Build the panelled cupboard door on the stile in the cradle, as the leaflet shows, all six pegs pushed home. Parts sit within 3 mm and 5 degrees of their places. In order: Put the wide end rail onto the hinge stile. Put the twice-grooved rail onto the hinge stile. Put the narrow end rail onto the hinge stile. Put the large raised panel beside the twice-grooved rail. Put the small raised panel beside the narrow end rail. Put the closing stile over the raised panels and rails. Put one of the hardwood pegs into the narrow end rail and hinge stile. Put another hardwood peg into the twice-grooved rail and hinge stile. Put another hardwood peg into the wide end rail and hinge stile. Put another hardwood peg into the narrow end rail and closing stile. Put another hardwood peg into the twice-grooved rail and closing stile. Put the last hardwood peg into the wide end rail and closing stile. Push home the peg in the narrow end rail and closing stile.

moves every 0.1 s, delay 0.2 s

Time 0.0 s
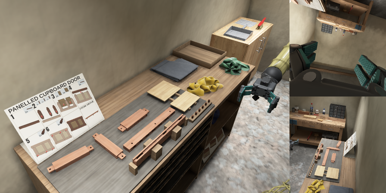C538 R613647426438507422578495437112e736588535

hold
B501500503
B503500510
B506500521
R498500500 B509500531
B512500541
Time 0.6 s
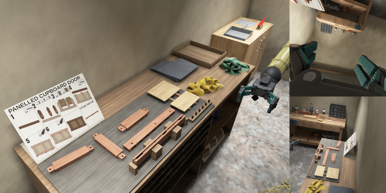C538 R613646425438507421578496438112e734588536

B514501550
B517501558
R499501499 B519501564
B520501570
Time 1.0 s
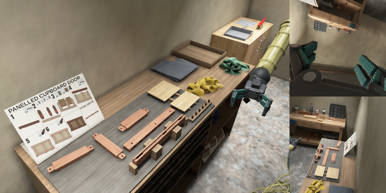C538 R603646417450507414586495450112e712588543

B522502576
B523502579
R499500499 B524502580
B524502580
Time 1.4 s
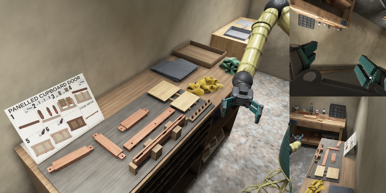C538 R591647403470507405595495470112e672589549

B523502578
B522502575
B521502571
B520501566
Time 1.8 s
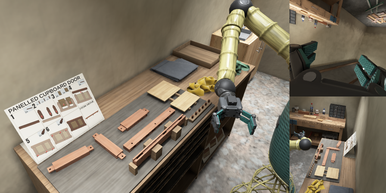C538 R581647385493507400600495493112e625589546

B518501560
B515501554
B513501546
B510501535
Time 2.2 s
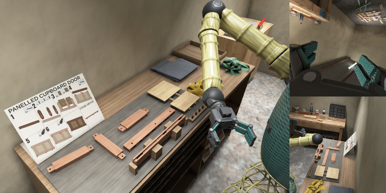C538 R577647371511507401599495510112e587589535

B507501524
R501499501 B504501514
R501499501
hold
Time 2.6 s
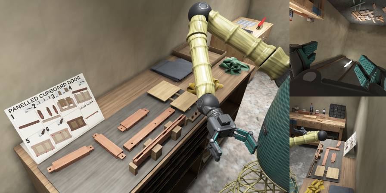C538 R576647361522507403597495522112e568589525

hold
hold
R491504513502496507496
R482508526503492514500
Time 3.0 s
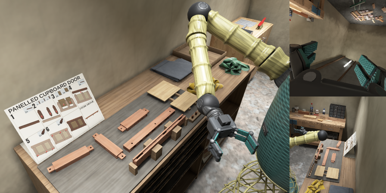C538 R576647361522507403597495522112e566588525

R479509532504491516500
R478510533505491516500
R477510533506490516500
R478510532506490517496
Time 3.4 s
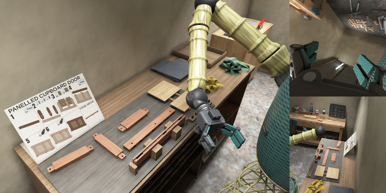C538 R569650372530515406594512532108e573575524

R478511531505490517500
R478511532505491516500
R478511532505491516500
R478511531505490517500
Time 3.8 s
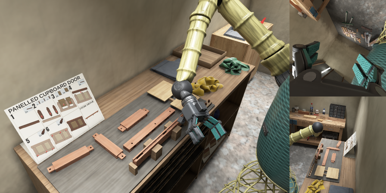C538 R560654384537528411585530544104e580563521

R478512531505490517500
R478513531505491516496
R478513532505491516500
R478513532505490517500
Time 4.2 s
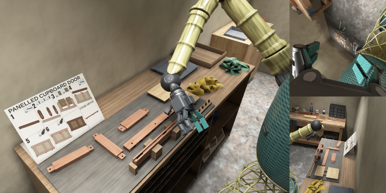C538 R550659399540544420566547558104e584558520

R478513531505490517500
R478514531506490516500
R478514531506491516500
R478515531505491517496
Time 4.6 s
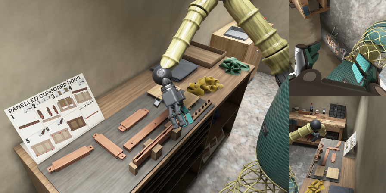C538 R540665413538558428544557569100e586556520

R478515531505490517500
R478515531505490516500
R478515530505491516500
R478516530505491517500
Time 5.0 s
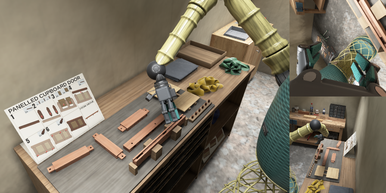C538 R531671426532571437519560578096e587556521

R478516531505490517500
R478517531505490517496
R478517531505491516500
R478517531505491516500
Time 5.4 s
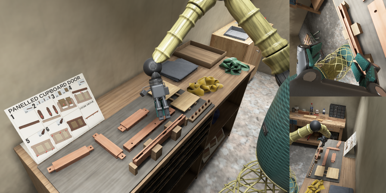C538 R521678439521581446493557582093e588557523

R478518531505491517500
R478518530505491517500
R478519530505491517500
R478520531505491517496
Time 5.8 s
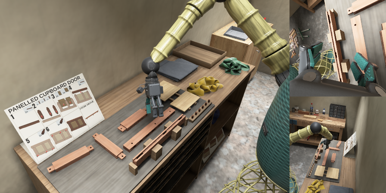C538 R511686452508588453469547583092e588560527

R478520531505491517500
R478519531505491517500
R478520531505491517500
R478521531505491517500
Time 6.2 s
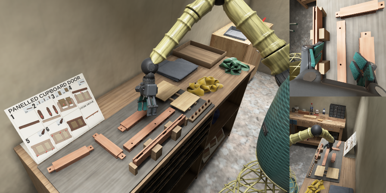C538 R502694465492591458448532579088e589565532

R478521531505491516500
R479521529505491516500
R480521524504492515500
R483522517503494512500
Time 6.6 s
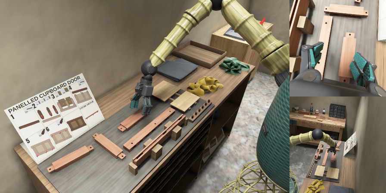C538 R493702476479590461434516573088e589573539

R487519507502497507500
R491515499501499503500
R495510495
R498505497
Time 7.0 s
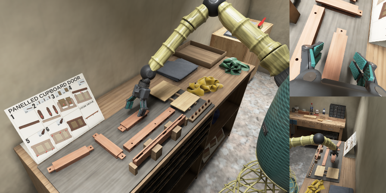C538 R485711484467587462426501567088e588582544

R500502499
R500501500
hold
hold
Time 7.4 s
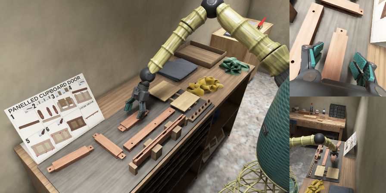C538 R485714483467587463426500567088e586584543

hold
hold
R494502492500499500500
R488505485501498500500
R488509485
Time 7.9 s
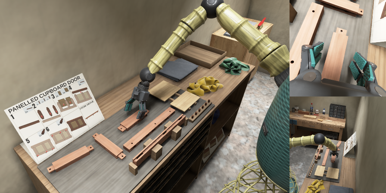C538 R485714483467587463426500567088e586584543

R492512489500499500500
R495513493
R495513495
R497509496
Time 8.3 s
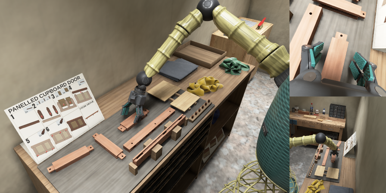C538 R480717477468587462424500565088e580587539

hold
hold
R501499500500500500460
R500500500500500500460
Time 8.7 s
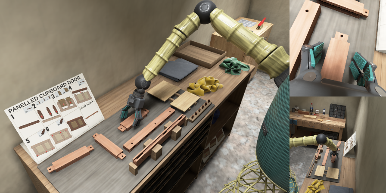C538 R479721476468587462424500565088e577590538

R499500499500500500460
hold
hold
R500500500500500500460
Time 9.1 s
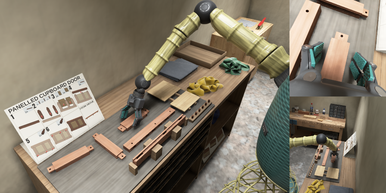C538 R479721476468587462424500565088e577590538

R500500500500500500460
R500500500500500500490
R500499500500500500490
R500490500500500500490
R500481499
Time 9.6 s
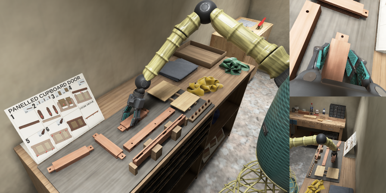C538 R479721476468587462424500565057e577590538

R500475499
R501477499
R500486499
hold
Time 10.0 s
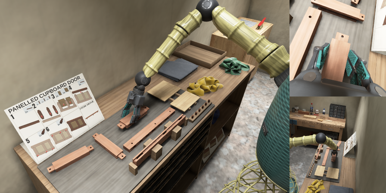C538 R479714476468587462424500565057e579586538

hold
R500499500
hold
hold
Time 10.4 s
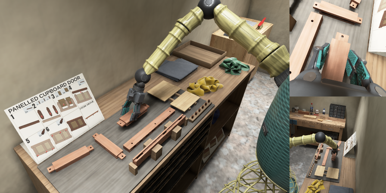C538 R479711476468587462424500565057e581584538

R500499499
hold
hold
hold
R500499499e502503504
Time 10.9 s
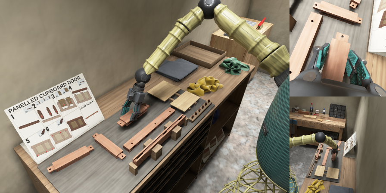C538 R479711476468587462424500565057e581584538

Re504510510
Re506517515
Re508519517
Re508520517
